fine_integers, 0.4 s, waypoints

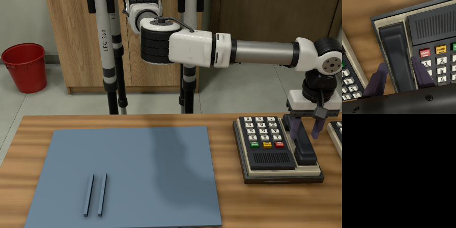R 660 407 89, 0 0 -100, -2 -100 0, 44. Base. Camera 1336 57 725, -77 2 -64, 2 100 0
65996,40685,8875,-31414,242,11,4443,0,0,0

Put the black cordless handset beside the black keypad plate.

60109,36044,16431,-31409,244,20,4443,-22,5,0
